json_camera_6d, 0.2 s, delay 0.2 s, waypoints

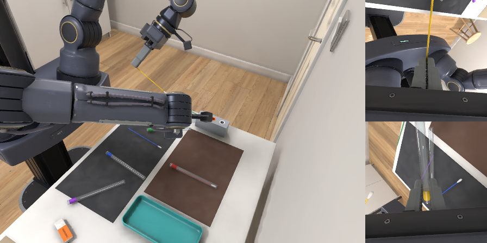R -40 0 764, -12 11 99, 6 99 -10, 11. L -143 -181 760, -66 72 23, -7 25 -97, 1. Camera 651, 6 -71 -70
{"right": {"position": [-0.040, 0.000, 0.764], "rotation": [0.991, -0.050, 0.121, 0.062, 0.993, -0.100], "gripper": 0.011}, "left": {"position": [-0.143, -0.181, 0.760], "rotation": [0.751, 0.652, 0.108, -0.075, 0.247, -0.966], "gripper": 0.001}}

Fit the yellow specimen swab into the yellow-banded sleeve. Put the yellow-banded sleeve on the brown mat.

{"right": {"position": [-0.047, -0.024, 0.762], "rotation": [0.800, 0.585, 0.131, -0.588, 0.808, -0.017], "gripper": 0.000}, "left": {"position": [-0.158, -0.168, 0.735], "rotation": [0.685, 0.710, 0.163, 0.018, 0.207, -0.978], "gripper": 0.000}}
